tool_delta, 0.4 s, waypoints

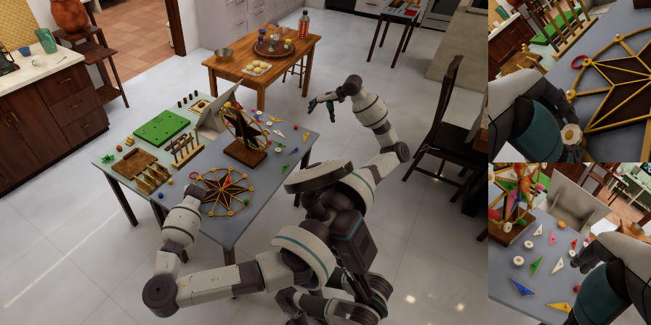R 419 995 1345, 0 100 0, -79 0 62, 119, tips 21 -14 152, 30 130 154, 6 130 155. L -282 1248 935, -2 100 4, 50 4 -87, 29, tips 21 -31 153, 34 -80 154, 8 -81 153. Base. Camera 2085, -1 71 70, 100 2 0

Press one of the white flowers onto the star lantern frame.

R500501500 L500500500500500500501t500501500i500499500m500499500 B500500500
